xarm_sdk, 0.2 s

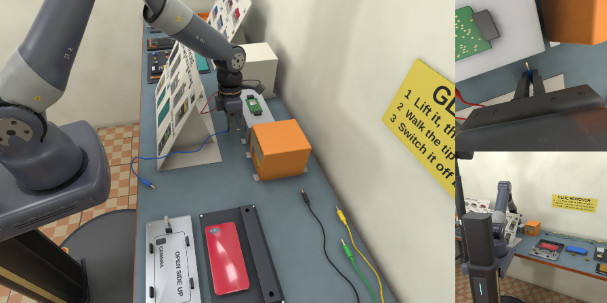R 551 -25 46, -4 -17 -98, -26 -95 18, 10. Base. Camera 266 -560 602, 30 60 -74, 89 -45 0
arm.set_servo_cartesian([551.0, -25.1, 45.9, 169.9, -0.3, -15.3])
arm.set_gripper_position(81)
base.move(0.0, 0.0, 0.0)

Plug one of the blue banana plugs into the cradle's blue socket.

arm.set_servo_cartesian([554.6, -27.3, 47.7, 169.9, -0.3, -15.3])
arm.set_gripper_position(0)
base.move(-0.1, 0.0, 0.0)
